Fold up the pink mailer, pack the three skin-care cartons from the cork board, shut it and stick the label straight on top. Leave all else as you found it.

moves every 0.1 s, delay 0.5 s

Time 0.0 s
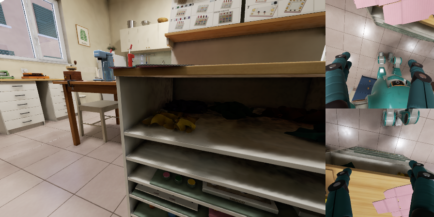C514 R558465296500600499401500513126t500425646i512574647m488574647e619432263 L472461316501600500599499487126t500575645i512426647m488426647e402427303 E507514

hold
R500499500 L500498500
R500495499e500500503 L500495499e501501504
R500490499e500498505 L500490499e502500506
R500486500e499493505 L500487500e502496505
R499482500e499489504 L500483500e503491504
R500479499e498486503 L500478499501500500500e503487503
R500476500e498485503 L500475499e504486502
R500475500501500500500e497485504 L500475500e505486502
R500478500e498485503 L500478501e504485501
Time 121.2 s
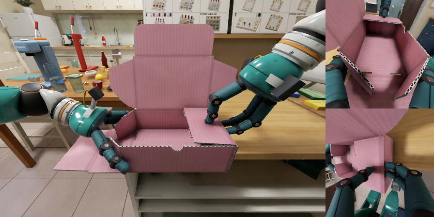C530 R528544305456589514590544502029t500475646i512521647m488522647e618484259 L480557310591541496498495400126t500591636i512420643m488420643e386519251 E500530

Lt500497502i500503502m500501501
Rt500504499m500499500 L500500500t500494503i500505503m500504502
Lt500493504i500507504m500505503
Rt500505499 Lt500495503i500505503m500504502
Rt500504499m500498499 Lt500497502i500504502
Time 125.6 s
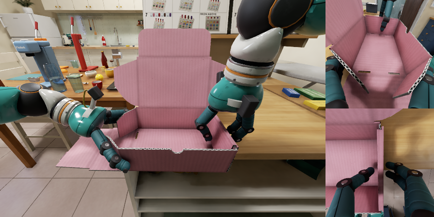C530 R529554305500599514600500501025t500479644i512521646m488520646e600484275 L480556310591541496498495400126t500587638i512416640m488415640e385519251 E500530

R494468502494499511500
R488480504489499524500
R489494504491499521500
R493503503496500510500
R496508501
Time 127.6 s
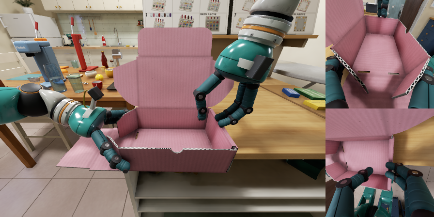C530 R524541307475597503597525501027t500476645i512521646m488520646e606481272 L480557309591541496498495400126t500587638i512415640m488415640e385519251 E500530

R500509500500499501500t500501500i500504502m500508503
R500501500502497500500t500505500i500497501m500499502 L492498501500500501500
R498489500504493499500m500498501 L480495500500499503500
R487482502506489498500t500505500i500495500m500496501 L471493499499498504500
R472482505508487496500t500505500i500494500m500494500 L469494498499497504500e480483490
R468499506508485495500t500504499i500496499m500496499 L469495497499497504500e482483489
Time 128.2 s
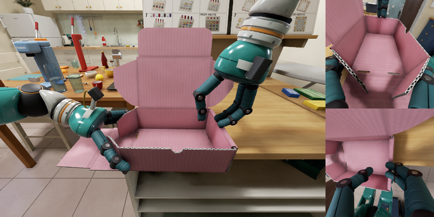C530 R524542307475597503597525501027t500476645i512521646m488520646e605482272 L480557309591541496498495400126t500588638i512413639m488413639e386520251 E500530

R473519506507485494500t500512495i500490496m500490496 L469495498500498504500t500498501i500503502e484485489
R484533504507485494500t500504499i500496499m500496499 L477496499500499502500t500490507i500512507m500508506e489489491
R493542500507485494500t500499501i500501501m500501501 L489500498t500488507i500514507m500511507e495496496
R499538499507487495500i500504502 L497500500t500488506i500514505m500512507e499499499
R500530499505490496500m500503501 Lt500488503i500512503m500513504
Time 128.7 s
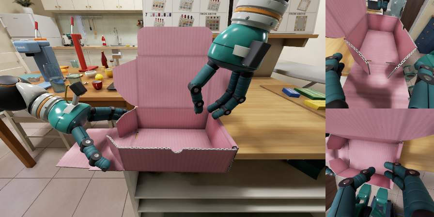C530 R519536308478597508596520517018t500482645i512517647m488517647e600478275 L469554309589545498501494400126t500588638i512413639m488413639e378514248 E500530

R500520500503494498500 Li500511501m500512502
R500515500 Lt500496501i500513501m500511501
R500512500 Lt500499500i500512500m500512500
R500510500 Lt500497500i500512500m500512500
R500508499 Lt500490500i500511500m500512500
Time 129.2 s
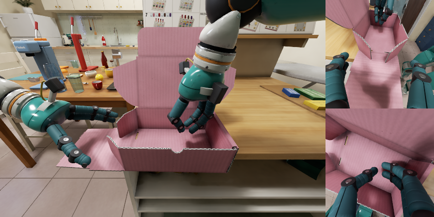C530 R511552309486598515589506544010t500486645i512513646m488513646e591486280 L460553308588548500503494400126t500577644i512426645m488422644e373509244 E500530

R500505499 Lt500489500i500511500m500512500
Lt500490500i500505500m500510500
Lt500491500i500505500m500505500
Rm500502502 L500500500t500491500i500502500m500504500
R500504499500500500500 Lt500491499
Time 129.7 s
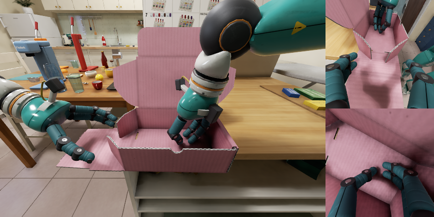C530 R511560309486598517587503549012t500485645i512514647m488513646e589490280 L460553308588548500503494400110t500569646i512444647m488441647e374510244 E500530

Lt500499500i500504500m500505500
Rm500503503 Lt500490500i500511499m500511499
Lt500499500i500501500m500501500
R500505499 L502500500t500497500i500497500m500497500
R500507499 L510500500
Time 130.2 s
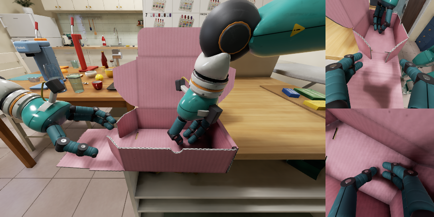C530 R511560310487598517587503549011t500485645i512514647m488513645e589490280 L460553308588548500503494400084t500554646i512454647m488453647e374510244 E500530

R500508499m500504503 L517500501
L520500501i500499500
Rm500505503 L520500501
L520500500
Rm500506503 L520499501
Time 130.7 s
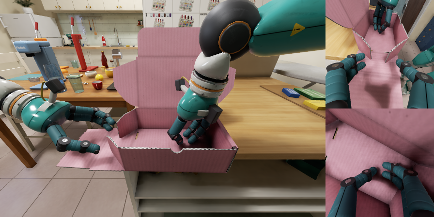C530 R511560310487598518587502549011t500485645i512514647m488513646e589490280 L460553308588548500503494400072t500547646i512458647m488458646e374510244 E500530

R499508499m500506504 L521499501
Rm500507504 L521500500t500506499i500493500m500494500
L520500500t500509499i500490500m500492500
L517500500t500510499i500489500
Rm500507504 L516499500t500509500i500491500
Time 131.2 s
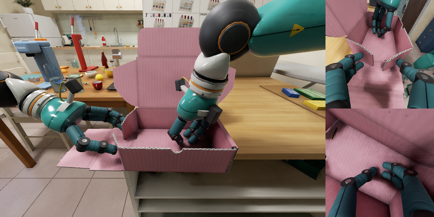C530 R511560310487598518587502549011t500485645i512514647m488512646e589490280 L470553308588548500503494400075t500547646i512455647m488455646e377512248 E500530

L515500500t500507500
Rm500508504 L515500500i500496499
L514500500
Rm500508505 Lt500505499i500498499
hold
